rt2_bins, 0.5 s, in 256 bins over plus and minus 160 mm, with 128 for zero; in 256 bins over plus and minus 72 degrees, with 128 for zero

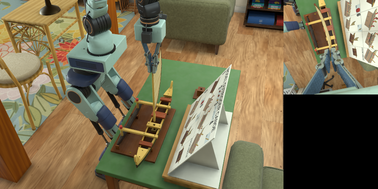R 412 -291 384, 2 0 -100, 100 3 2, 5. Base. Camera 720 -1133 1001, -30 71 -64, 94 35 -6

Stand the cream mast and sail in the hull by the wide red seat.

0 129 121 117 129 128 124 255 128 128 128
